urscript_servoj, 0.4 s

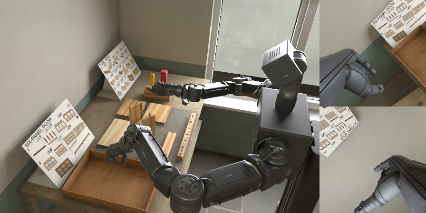R joints 38 57 -45 119 -16 -46 -9, 614 -276 1295, 83 -56 -1, 56 83 7, 58, tips 13 -9 104, 13 86 105, 6 37 62, -9 34 55, -18 33 50. L joints 91 46 -88 95 62 -69 53, 618 202 1232, -1 1 -100, -100 0 1, 14, tips 13 -21 104, 13 -58 106, 5 -36 63, -9 -34 56, -18 -33 50. Torso joints 934. Base. Camera 222 1004 2134, 22 -78 -58, -96 -29 2
servoj([0.6651, 0.9960, -0.7808, 2.0705, -0.2828, -0.8061, -0.1549]) # right
rq_move(71) # right
set_thumb([0.013, -0.009, 0.104]) # right
set_index([0.013, 0.086, 0.105]) # right
set_middle([0.006, 0.037, 0.062]) # right
set_ring([-0.009, 0.034, 0.055]) # right
set_little([-0.018, 0.033, 0.050]) # right
servoj([1.5809, 0.8095, -1.5355, 1.6548, 1.0756, -1.2011, 0.9288]) # left
rq_move(211) # left
set_thumb([0.013, -0.021, 0.104]) # left
set_index([0.013, -0.058, 0.106]) # left
set_middle([0.005, -0.036, 0.063]) # left
set_ring([-0.009, -0.034, 0.056]) # left
set_little([-0.018, -0.033, 0.050]) # left
set_torso([0.934])
set_base([0.000, 0.000, 0.0000])

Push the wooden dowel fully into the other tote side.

servoj([0.7110, 0.9920, -0.7807, 2.0553, -0.0446, -0.8802, -0.1515]) # right
rq_move(158) # right
set_thumb([0.013, 0.011, 0.105]) # right
set_index([0.013, 0.068, 0.105]) # right
set_little([-0.017, 0.033, 0.050]) # right
rq_move(212) # left
set_ring([-0.009, -0.034, 0.055]) # left
